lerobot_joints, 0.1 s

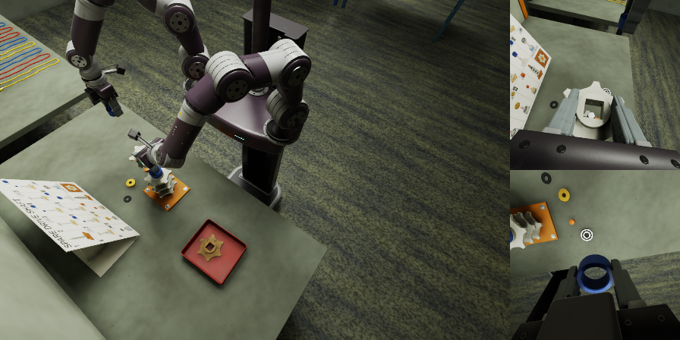R joints 38 9 25 109 1 37 -37, 325 -395 314, 0 1 -100, -3 -100 -1, 47. L joints -27 9 63 71 -94 -48 -134, 390 -166 310, -2 -82 -57, -100 2 0, 46. Torso joints 802. Base. Camera 585 408 1001, -45 -27 -85, -57 82 4
{"right_j1.pos": 38.1, "right_j2.pos": 9.2, "right_j3.pos": 24.9, "right_j4.pos": 108.6, "right_j5.pos": 0.7, "right_j6.pos": 37.2, "right_j7.pos": -37.0, "right_grip.pos": 50, "left_j1.pos": -27.1, "left_j2.pos": 9.1, "left_j3.pos": 63.4, "left_j4.pos": 71.4, "left_j5.pos": -93.6, "left_j6.pos": -47.8, "left_j7.pos": -134.2, "left_grip.pos": 49, "t1.pos": 801.5, "forward.pos": 0.0, "left.pos": 0.0, "turn_left.pos": 0.0}

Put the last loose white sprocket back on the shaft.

{"right_j1.pos": 38.1, "right_j2.pos": 9.2, "right_j3.pos": 24.9, "right_j4.pos": 108.6, "right_j5.pos": 0.7, "right_j6.pos": 37.2, "right_j7.pos": -37.0, "right_grip.pos": 39, "left_j1.pos": -27.0, "left_j2.pos": 12.1, "left_j3.pos": 65.2, "left_j4.pos": 69.0, "left_j5.pos": -91.4, "left_j6.pos": -47.7, "left_j7.pos": -137.6, "left_grip.pos": 38, "t1.pos": 801.6, "forward.pos": 0.0, "left.pos": 0.0, "turn_left.pos": 0.0}
